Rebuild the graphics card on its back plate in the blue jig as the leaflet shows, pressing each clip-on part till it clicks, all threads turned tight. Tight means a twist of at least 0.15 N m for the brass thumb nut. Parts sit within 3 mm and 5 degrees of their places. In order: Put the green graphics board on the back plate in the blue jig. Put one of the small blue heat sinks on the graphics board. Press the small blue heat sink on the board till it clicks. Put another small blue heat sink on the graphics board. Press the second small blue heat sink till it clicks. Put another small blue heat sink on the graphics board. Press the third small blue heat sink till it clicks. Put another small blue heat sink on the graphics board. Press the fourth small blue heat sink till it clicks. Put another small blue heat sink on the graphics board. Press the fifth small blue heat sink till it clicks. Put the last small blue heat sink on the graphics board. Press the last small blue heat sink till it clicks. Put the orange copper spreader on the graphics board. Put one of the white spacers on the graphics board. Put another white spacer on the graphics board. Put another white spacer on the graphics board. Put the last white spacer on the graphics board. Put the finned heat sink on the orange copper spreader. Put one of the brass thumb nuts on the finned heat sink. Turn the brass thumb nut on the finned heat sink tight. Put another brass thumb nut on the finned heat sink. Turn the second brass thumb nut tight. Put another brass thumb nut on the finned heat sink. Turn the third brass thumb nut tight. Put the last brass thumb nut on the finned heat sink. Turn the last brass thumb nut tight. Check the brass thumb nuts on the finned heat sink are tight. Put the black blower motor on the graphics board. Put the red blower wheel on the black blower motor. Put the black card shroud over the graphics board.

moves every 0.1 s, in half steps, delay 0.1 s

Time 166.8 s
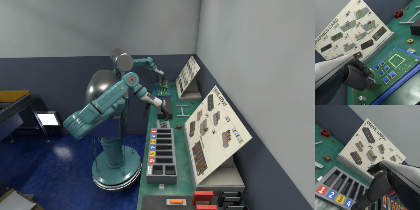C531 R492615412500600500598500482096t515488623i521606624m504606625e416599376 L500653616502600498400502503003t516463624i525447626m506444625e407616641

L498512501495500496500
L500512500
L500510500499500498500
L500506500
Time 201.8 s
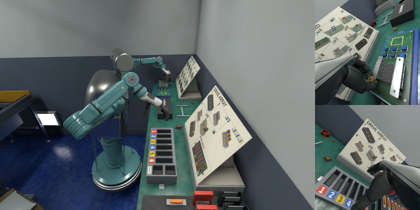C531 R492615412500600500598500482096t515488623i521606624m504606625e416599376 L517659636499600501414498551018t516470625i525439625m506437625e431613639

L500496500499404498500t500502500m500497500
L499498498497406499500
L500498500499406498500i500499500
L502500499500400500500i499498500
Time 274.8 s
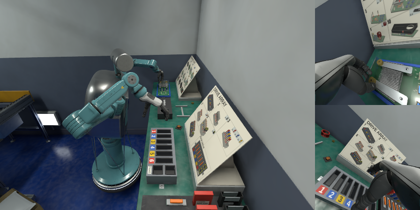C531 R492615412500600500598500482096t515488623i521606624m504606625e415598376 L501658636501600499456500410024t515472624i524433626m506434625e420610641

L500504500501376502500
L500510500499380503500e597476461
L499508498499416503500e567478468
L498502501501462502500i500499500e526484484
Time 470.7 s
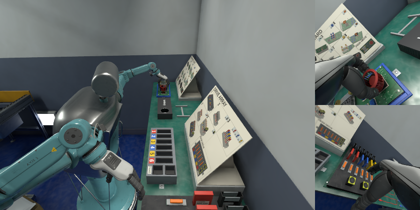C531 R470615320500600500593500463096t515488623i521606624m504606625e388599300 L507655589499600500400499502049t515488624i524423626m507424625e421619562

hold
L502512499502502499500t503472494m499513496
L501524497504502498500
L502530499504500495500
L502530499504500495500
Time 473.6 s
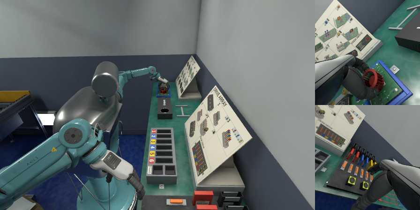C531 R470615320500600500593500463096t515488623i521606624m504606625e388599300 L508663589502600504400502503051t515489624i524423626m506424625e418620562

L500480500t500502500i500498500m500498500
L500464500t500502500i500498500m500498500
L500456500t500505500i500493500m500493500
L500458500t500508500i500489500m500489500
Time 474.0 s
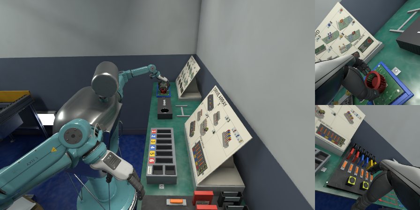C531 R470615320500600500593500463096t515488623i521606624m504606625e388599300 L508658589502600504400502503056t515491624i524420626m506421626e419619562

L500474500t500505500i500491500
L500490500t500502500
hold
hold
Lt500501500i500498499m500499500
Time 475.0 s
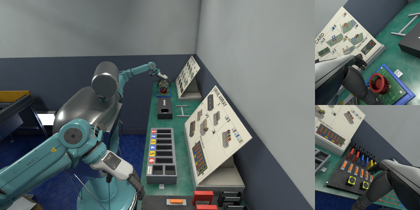C531 R470615320500600500593500463096t515488623i521606624m504606625e388599300 L508653589502600504400502503096t514523618i522382615m506386618e420619562

Li500492494m499488492
hold
Lt501501499i500499499
L501490497t501495505i500506506m500507506
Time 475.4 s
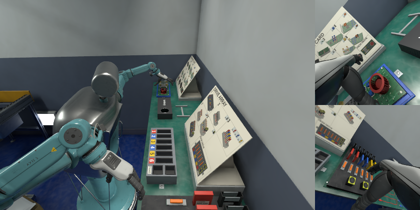C531 R470615320500600500593500463096t515488623i521606624m504606625e388599300 L508653589502600504400502503096t515536607i521370607m504370609e420619562

L499474494t500488509i500512510m500512510
L500466473t500488509i500512510m500512510
L499472446t500494505i500503501m500501500
L498484418t500495503i500505502m500501499e479510502
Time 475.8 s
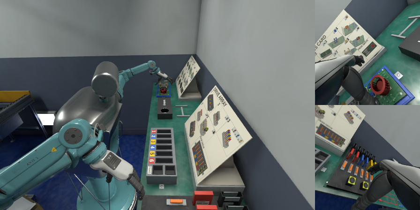C531 R470615320500600500593500463096t515488623i521606624m504606625e388599300 L508649587502600503400502503096t515527614i521380615m504379617e419619562

L499494393498500501500t500503498i500502501m500502501
L499498377t500501498
L497502369496500502500t500500499
L498502366t500497502m499500500
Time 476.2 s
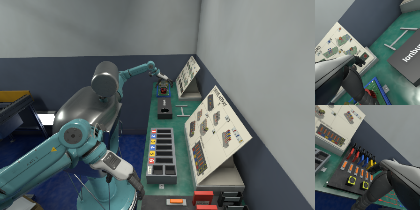C531 R470615320500600500593500463096t515488623i521606624m504606625e388599300 L508647566502600504400501503096t515526615i521383617m504381618e415620562

L498500366496500502500t500492504i500506503m500503501
L499500368t500500501i500500501m500500501
L496500371496500500500t500497501i500502501m500501501
L498510386t500503499i500497498m500499500
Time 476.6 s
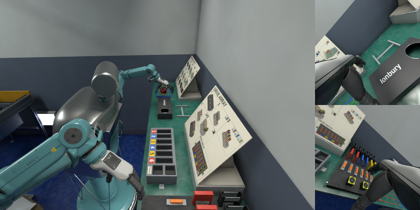C531 R470615320500600500593500463096t515488623i521606624m504606625e388599300 L507647538501600503400501502096t515521618i521386619m504384619e417618562

L498526409496500502500
L498540440i500498499
L499546471
L500536491
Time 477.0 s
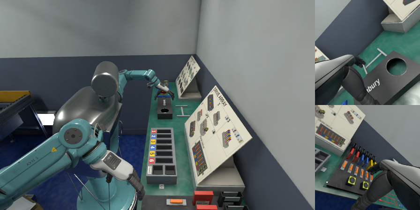C531 R470615320500600500593500463096t515488623i521606624m504606625e388599300 L507652519500600501400500502096t515523617i521383617m504383619e425617562

L499518498
L500504500
hold
hold
L504514498500498500500
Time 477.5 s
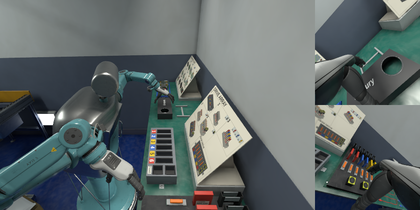C531 R470615320500600500593500463096t515488623i521606624m504606625e388599300 L507656517500600501400500502096t515523617i521383618m504383619e424617562

L505526497498496501500
L504538498
L503542501
L500540500
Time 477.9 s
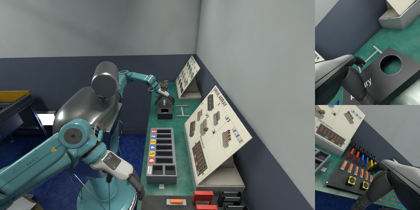C531 R470615320500600500593500463096t515488623i521606624m504606625e388599300 L507661517500600500400500501096t515523617i521383618m504383619e425618562

L500532500
L500518500
hold
L500500500
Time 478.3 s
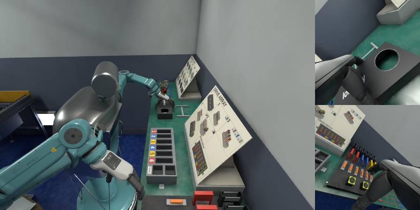C531 R470615320500600500593500463096t515488623i521606624m504606625e388599300 L508668517500600500400500501096t515523617i521383618m504383619e425618562

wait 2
Lt500495503i500505503m500505503
hold
Li500505503m500505503
Lt500501499i500499500m500505503
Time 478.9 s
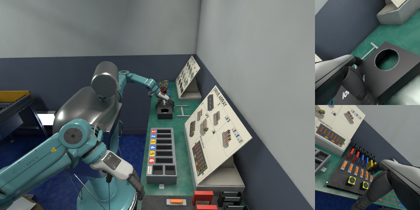C531 R470615320500600500593500463096t515488623i521606624m504606625e388599300 L507668517500600500400500501096t515521619i521386620m504387622e425618562

L500502500m500505503
Lm500505503
Lm500505502
Li500501500m500505501
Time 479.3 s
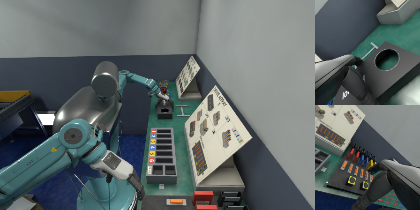C531 R470615320500600500593500463096t515488623i521606624m504606625e388599300 L508668517500600500400500501096t515522617i521384619m504392625e425618562

Lt500494502i500507503m500503500
Lt500482506i500515505m500506501
Lt501471507i499521506m500511501
Lt501471506i499521505m500513501
Lt501472505i499520505m500515501
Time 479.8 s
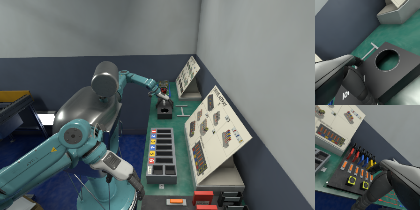C531 R470615320500600500593500463096t515488623i521606624m504606625e388599300 L508668517500600500400500501096t515515620i521391621m504394625e425618562

hold
Lm500516501
Li500520505
L500498500
L500490500
L502472499
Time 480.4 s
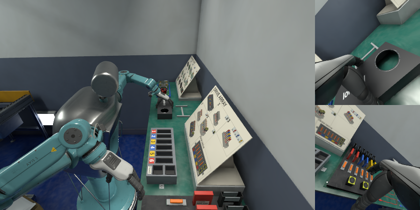C531 R470615320500600500593500463096t515488623i521606624m504606625e388599300 L507667517499600499400499501096t515514621i521391621m504394625e425618562

L502450499
L500438504
L501432515
L500442534
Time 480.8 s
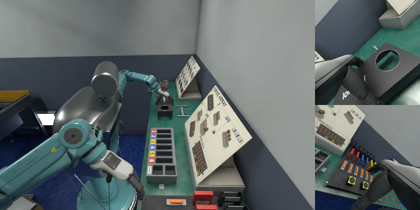C531 R470615320500600500593500463096t515488623i521606624m504606625e388599300 L508659517500600500400500501096t516514621i522391621m504394625e425617562

L501462554t499475503
L499482572
L501494585
L500498592t498476503m501518501
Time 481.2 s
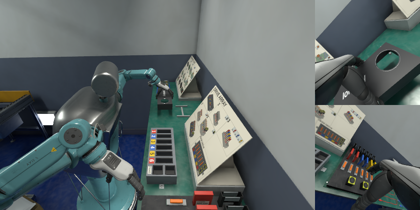C531 R470615320500600500593500463096t515488623i521606624m504606625e388599300 L508650530500600499400500501096t516513621i522391621m504394625e418617562

L501500594e470508500
L500500595502500499500e481510498
L501500594
L500500595
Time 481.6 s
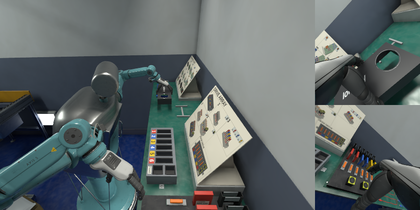C531 R470615320500600500593500463096t515488623i521606624m504606625e388599300 L508650550500600500400500501096t516513621i522391621m504394625e414618562

L501498594
L501498594
L501498594502502499500
L501500594t498477503
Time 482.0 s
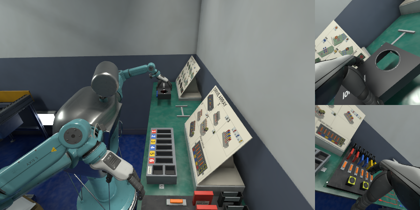C531 R470615320500600500593500463096t515488623i521606624m504606625e388599300 L508650567500600500400500501096t516513621i522391621m504393625e415618562

L501500594
L500500592
L499500593
L499498590
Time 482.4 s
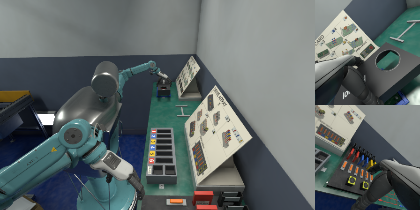C531 R470615320500600500593500463096t515488623i521606624m504606625e388599300 L508650589500600500400500502096t515513621i522391621m504393625e423617562

L501498585
L502500569
L501498549t497478503m501520502
L500498530
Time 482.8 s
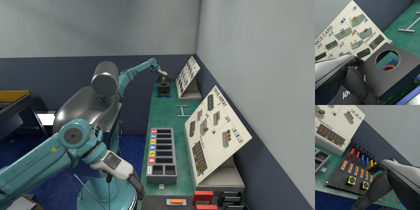C531 R470615320500600500593500463096t515488623i521606624m504606625e388599300 L508650605500600500400500502096t516513622i522390621m504393625e434616561

L500498513
hold
hold
L500500500500500500500
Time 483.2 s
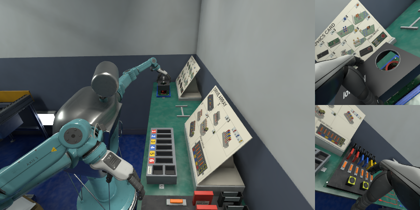C531 R470615320500600500593500463096t515488623i521606624m504606625e388599300 L508650608500600500400500502096t515513622i522390621m505393626e436615561

Lt498480502i498522505m500521501
hold
hold
L499502503497500504500
L497504504494502505500m501524502
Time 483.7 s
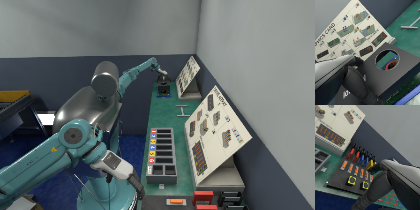C531 R470615320500600500593500463096t515488623i521606624m504606625e388599300 L508650608499600499400499502096t515511623i521388620m504391625e438615560

L500510500496502505500
L499516498
L497518499
L498516501
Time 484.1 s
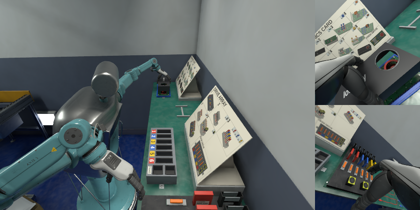C531 R470615320500600500593500463096t515488623i521606624m504606625e388599300 L508654608497600497400497503096t516511623i521388620m504390626e440615560

Lt497483501i499525507m501526501
L500502500498500501500
hold
Lt496484501i499527507
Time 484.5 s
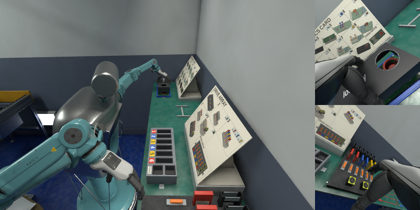C531 R470615320500600500593500463096t515488623i521606624m504606625e388599300 L508655608497600497400497503096t516511623i521387620m504390626e440616560

hold
L502506499
L502518499
L499528498
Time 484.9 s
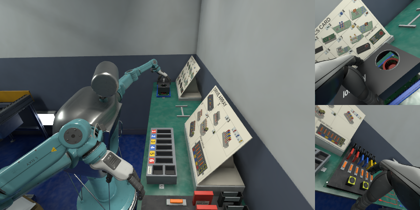C531 R470615320500600500593500463096t515488623i521606624m504606625e388599300 L508656608497600496400497503096t516511623i522387620m504390626e440616560

L499532498
L499528498
L499520498
L500516500
